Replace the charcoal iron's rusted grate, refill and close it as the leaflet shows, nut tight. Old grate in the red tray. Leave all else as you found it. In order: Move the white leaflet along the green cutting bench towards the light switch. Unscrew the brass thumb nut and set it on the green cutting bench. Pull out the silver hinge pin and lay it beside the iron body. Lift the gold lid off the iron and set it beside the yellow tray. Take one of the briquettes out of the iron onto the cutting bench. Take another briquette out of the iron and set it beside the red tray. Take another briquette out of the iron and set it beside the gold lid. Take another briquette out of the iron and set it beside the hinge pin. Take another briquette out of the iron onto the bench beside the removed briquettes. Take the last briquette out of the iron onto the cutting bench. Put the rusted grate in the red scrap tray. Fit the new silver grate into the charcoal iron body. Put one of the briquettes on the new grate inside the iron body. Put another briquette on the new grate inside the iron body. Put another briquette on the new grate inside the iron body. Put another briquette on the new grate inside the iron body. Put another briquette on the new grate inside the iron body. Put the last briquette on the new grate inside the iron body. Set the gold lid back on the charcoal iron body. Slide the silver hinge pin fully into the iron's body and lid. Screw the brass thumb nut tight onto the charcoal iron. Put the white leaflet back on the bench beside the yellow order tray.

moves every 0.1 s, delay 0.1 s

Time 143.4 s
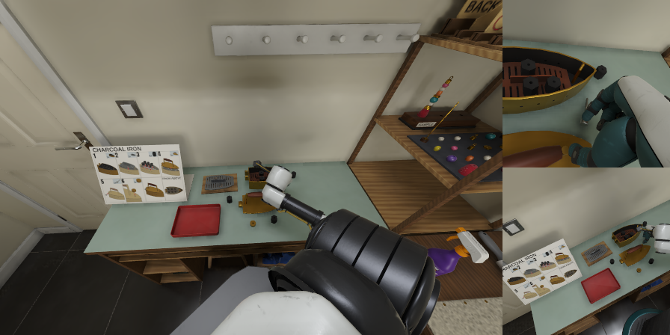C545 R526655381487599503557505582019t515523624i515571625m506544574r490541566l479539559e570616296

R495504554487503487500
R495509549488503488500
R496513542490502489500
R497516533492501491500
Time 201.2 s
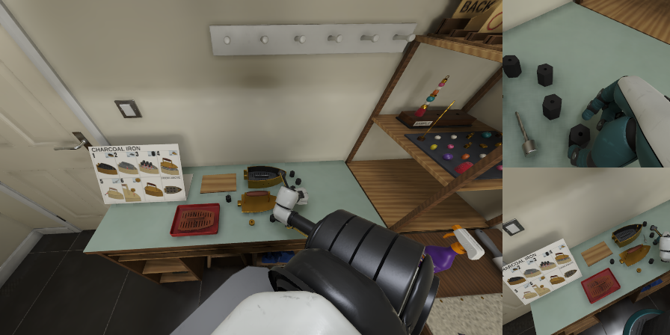C545 R552678376488591540596500528022t515521624i515572625m506543574r490540566l478539560e573618282

R499503500
hold
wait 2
Rt500505500i500495500
hold
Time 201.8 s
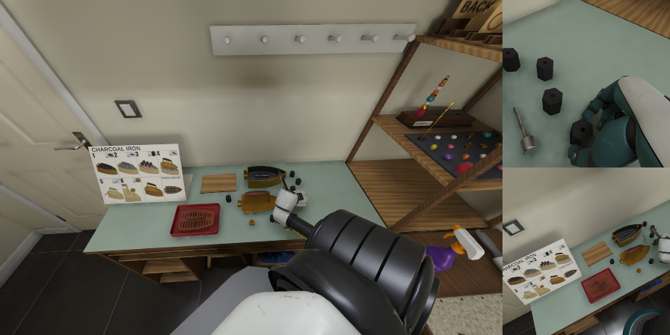C545 R552680376488591540596500528022t515521624i516572625m506543574r490540566l478539560e573619282

Ri500495500
Rt500504500i500495500
Rt499504500
Rt499502500i499499500
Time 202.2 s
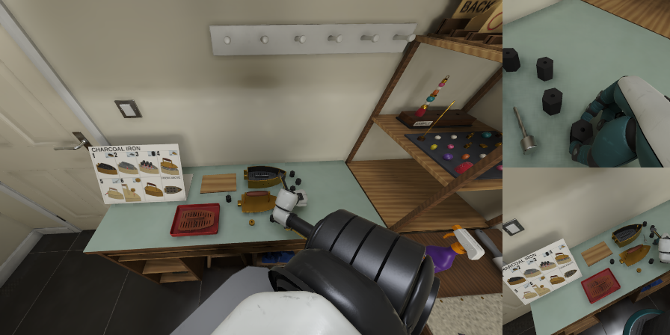C545 R552680376488591540596500528013t516527624i516566626m506543574r490540566l478539560e573619282

Rt500504499i500494498m500500499r500500499l501500499
Rt501510497i501489496m500500497r500500497l501500497
Rt501514496i502486496
Rm500500497r500500497l501500497
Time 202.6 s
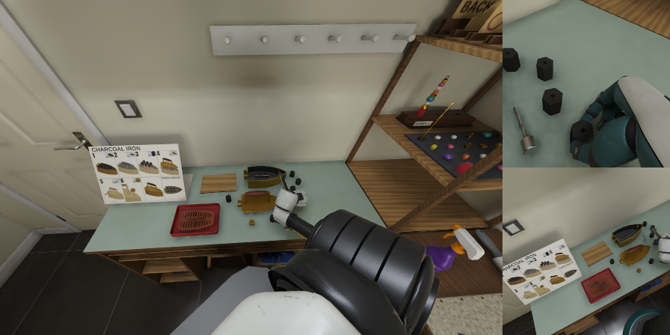C545 R552680376488591540596500528012t515527624i515564625m506544572r490540564l479539558e573619282

R499492500m500500497r500500497l501500498
R499481500i502487496m500500497r500500497l500500498
R495466504m500500497r500500497l500500498
R489454510
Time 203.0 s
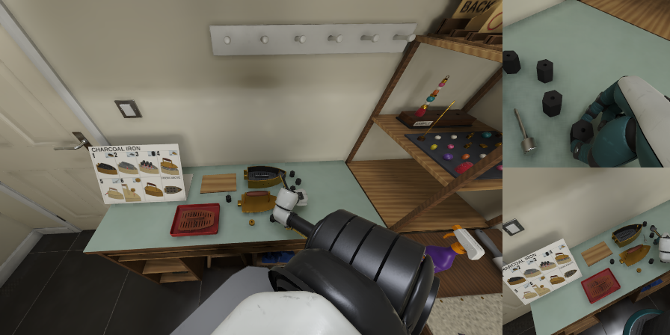C545 R552676376488591540596500528011t515528624i515564625m506544569r490540561l479539555e576616283

R478453520t502514496m500500497r500501497l500501498
R467462531500501500500
R459476540500502500500m500500497r500501498l500501498
R455487543
